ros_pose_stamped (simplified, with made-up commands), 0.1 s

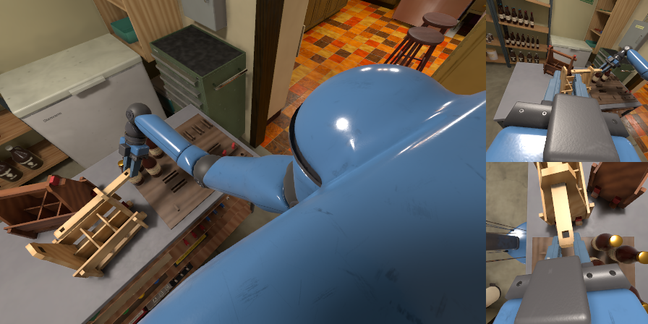R 638 -30 229, -10 60 -79, 99 16 0, 27. L 270 403 445, 96 -24 -13, -24 -97 5, 26. Base. Camera 78 -50 878, 37 -39 -84, -72 -69 0
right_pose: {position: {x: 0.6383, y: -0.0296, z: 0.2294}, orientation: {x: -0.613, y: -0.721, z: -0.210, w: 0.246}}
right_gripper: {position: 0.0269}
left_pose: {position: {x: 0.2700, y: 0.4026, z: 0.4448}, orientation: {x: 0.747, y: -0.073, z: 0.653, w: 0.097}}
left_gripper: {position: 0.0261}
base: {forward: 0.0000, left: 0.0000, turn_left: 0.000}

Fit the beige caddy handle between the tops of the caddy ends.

right_pose: {position: {x: 0.6340, y: -0.0033, z: 0.2291}, orientation: {x: -0.612, y: -0.722, z: -0.209, w: 0.245}}
right_gripper: {position: 0.0001}
left_pose: {position: {x: 0.2699, y: 0.4025, z: 0.4448}, orientation: {x: 0.747, y: -0.074, z: 0.653, w: 0.097}}
base: {forward: 0.0001, left: 0.0002, turn_left: 0.000}
